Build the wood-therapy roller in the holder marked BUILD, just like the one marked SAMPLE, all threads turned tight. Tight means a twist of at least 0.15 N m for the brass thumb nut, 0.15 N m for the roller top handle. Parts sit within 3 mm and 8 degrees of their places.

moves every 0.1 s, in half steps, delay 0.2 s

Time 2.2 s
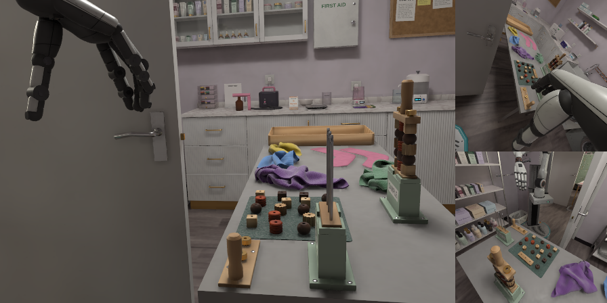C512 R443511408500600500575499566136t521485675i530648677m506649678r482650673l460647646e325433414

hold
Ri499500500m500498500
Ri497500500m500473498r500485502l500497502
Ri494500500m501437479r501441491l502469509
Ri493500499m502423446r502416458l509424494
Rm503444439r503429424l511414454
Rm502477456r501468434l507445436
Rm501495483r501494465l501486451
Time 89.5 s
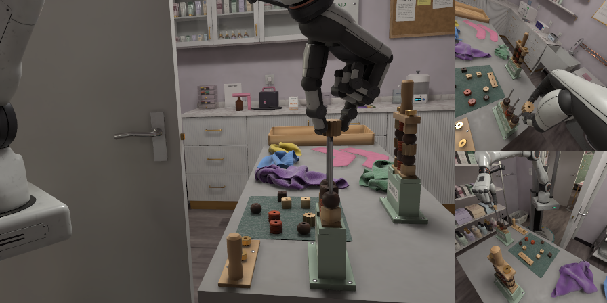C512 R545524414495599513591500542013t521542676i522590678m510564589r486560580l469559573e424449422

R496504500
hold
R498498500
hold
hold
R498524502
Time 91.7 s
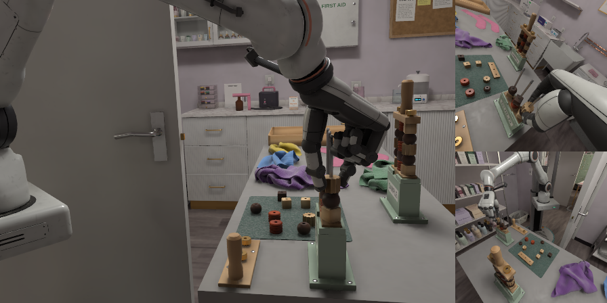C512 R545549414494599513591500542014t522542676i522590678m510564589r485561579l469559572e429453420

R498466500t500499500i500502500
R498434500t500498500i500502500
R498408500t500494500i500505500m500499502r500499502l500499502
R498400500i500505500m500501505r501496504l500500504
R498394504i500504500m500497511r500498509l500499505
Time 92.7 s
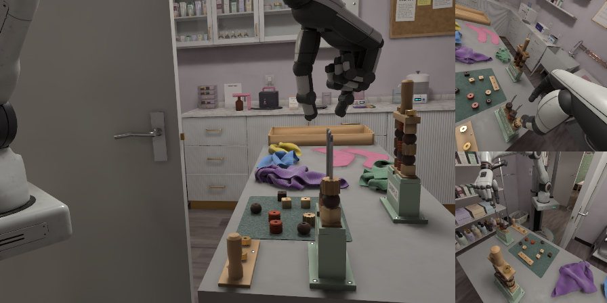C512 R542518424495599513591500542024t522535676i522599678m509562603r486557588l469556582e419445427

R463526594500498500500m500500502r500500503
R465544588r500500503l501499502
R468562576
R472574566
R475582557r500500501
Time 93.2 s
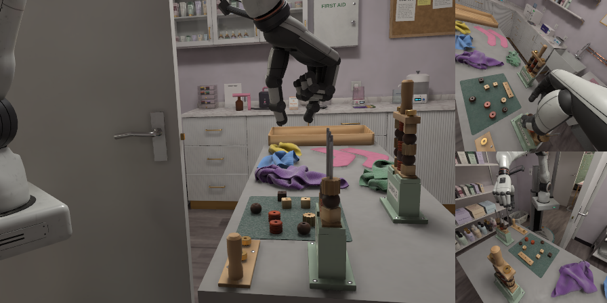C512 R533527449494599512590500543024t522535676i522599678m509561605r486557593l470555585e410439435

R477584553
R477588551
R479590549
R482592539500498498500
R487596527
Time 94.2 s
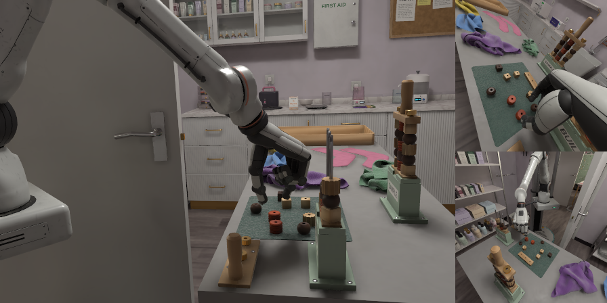C512 R526579468494599512590500544025t522535676i522599678m509562605r486557594l470555585e424447440

R500524498500500500500
R498510498
R498502500
hold
hold
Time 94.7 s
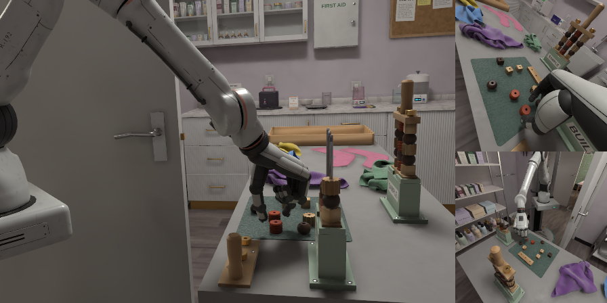C512 R526584468493599512590500544025t522535676i522599678m509562605r486557594l470555585e428450440

hold
hold
hold
R500498498
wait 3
R498512500
R500528498
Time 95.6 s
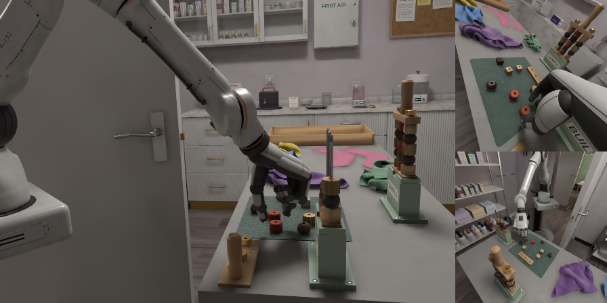C512 R526584467494599512590500544025t522535676i522599678m509562605r486557594l470555585e428450440

R500534498
R500528500
R498514500
hold
hold
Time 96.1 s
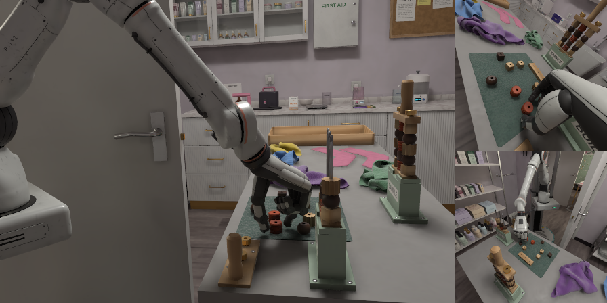C512 R527591467493599512590501544025t522535676i522599678m509562605r486557594l470555585e432453440

hold
Rt500501500i500498500
Rt500507500i500492500
Rt499511500i500489500
Rt500499500i500499500
Rt500504500i500496499m500500499r500500499l500501498
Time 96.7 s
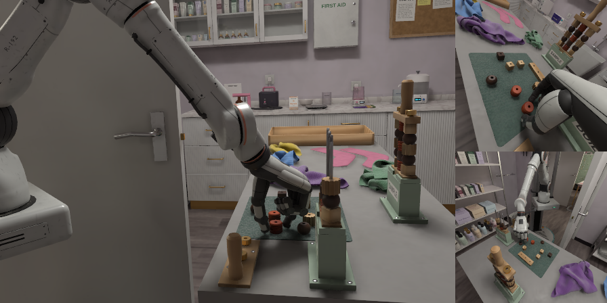C512 R527591467494599512590500544015t522540676i522592678m509562605r486557594l470555585e432453440

Rt501508498i501491497m500500496r500500496l500500496
R498494500t501516496i502485496l501500496
R498466500m500500495r500500496l501501496
R498434500t501513497m500500495r500500496l501501496
R498408500r500500496
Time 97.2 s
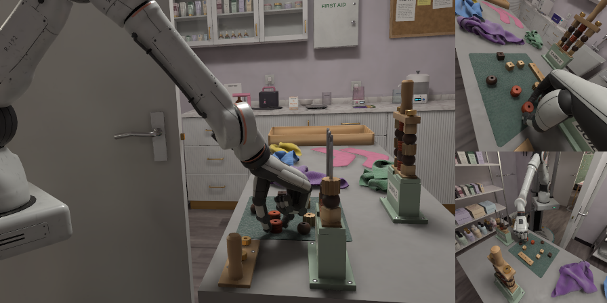C512 R527588467494599512590500544012t522543676i522590677m509562601r486557590l470556581e430452440

R500398500500500500500m500500496r500501496l500501497
R502392496m500500496r500501496l500501497
R503392490
R509396479m500500496r499501496l500501497
R514398471m500500496l500501497
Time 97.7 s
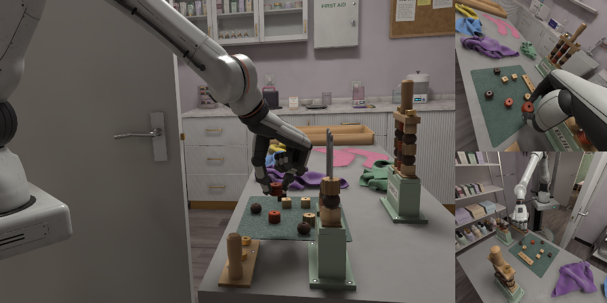C512 R527561466495599512590499543012t521543676i522590677m509562594r486558584l470557575e416442440

R516400463
R518400459m500502498r500502498l500501499
R520404457500502500500
R522404457
R523408451
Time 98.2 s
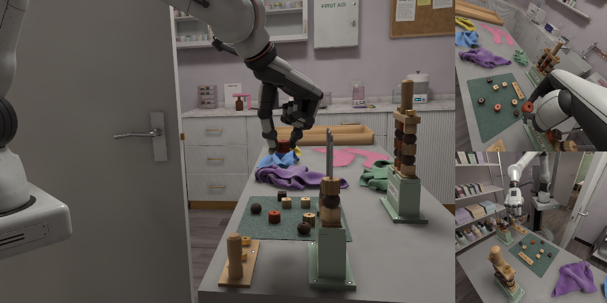C512 R531535457495599512590499543013t521543676i522590677m509564590r486560580l469559573e409439437

R527418442500500502500
R534440428
R540462418
R541482412
R537496416
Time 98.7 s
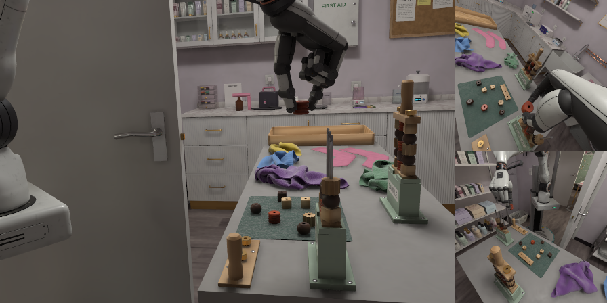C512 R540516439494599512591500542013t521543676i522590677m509564590r486560580l469559572e415442432

R527514438
R516526463
R505524486500502498500
R500516498
R498508500
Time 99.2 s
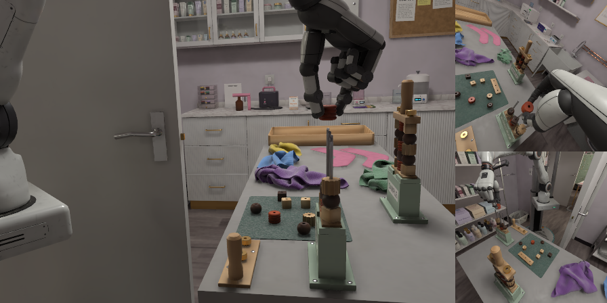C512 R546520424494599513591500542013t521543676i522590677m509564590r486560580l469559572e423448426

R498506500
hold
R496500502
hold
hold
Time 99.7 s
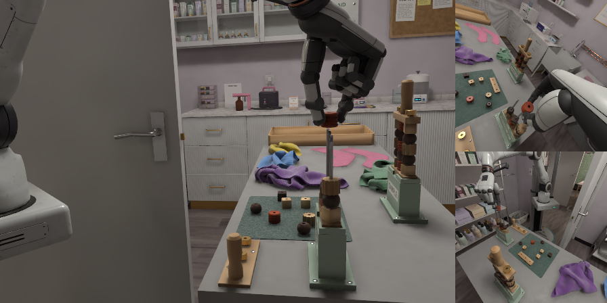C512 R546521424494599513591500542013t521543676i522590677m509564590r486560580l469559572e423448426

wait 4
R496498502
hold
hold
hold
R498498500
R500502498
R502506496
R502506496
R498506498
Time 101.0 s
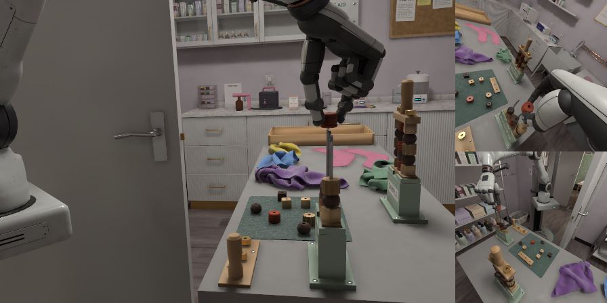C512 R547522424495599513591500542013t521543676i522590677m509564590r486560580l469559572e424448426

R496508500
R496508502
R498508502
R498506500
hold
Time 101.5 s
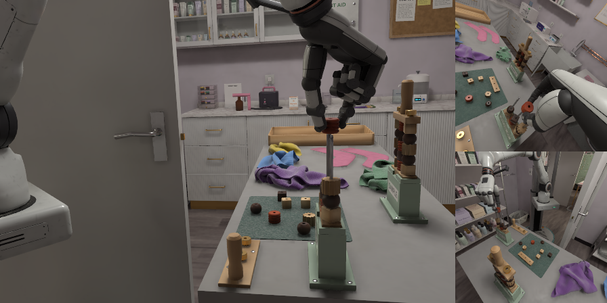C512 R547525424495599513591499542013t521543676i522590677m509564590r486560580l469559572e424449425

hold
hold
R496526500
R496554500t502512497i501487497m500500499r499501499
R498572502
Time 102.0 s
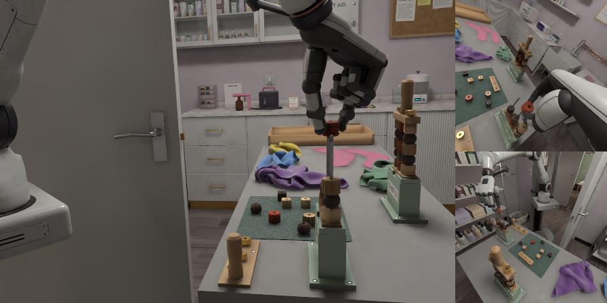C512 R547526424495599513591499542013t521543676i522590677m509564590r486560580l469559572e424449425

R498572502
R496562500
R496550500
R496532500
R496520500
